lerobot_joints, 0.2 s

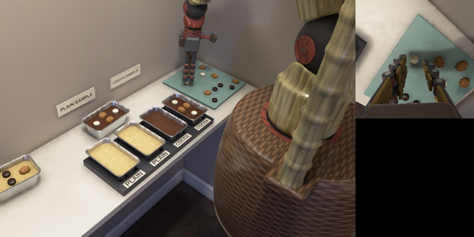R joints 29 38 39 74 0 28 -69, 566 -290 61, 1 0 -100, 64 -77 1, 34. Torso joints 426. Base. Camera -101 669 796, 45 -62 -64, -77 -63 7
{"j1.pos": 28.5, "j2.pos": 37.9, "j3.pos": 39.3, "j4.pos": 73.7, "j5.pos": 0.1, "j6.pos": 28.5, "j7.pos": -68.6, "grip.pos": 26, "t1.pos": 426.0, "forward.pos": 0.0, "left.pos": 0.0, "turn_left.pos": 0.0}

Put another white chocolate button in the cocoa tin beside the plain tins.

{"j1.pos": 28.6, "j2.pos": 38.8, "j3.pos": 39.5, "j4.pos": 73.2, "j5.pos": 0.1, "j6.pos": 27.8, "j7.pos": -68.6, "grip.pos": 26, "t1.pos": 425.9, "forward.pos": 0.1, "left.pos": -0.1, "turn_left.pos": 0.0}
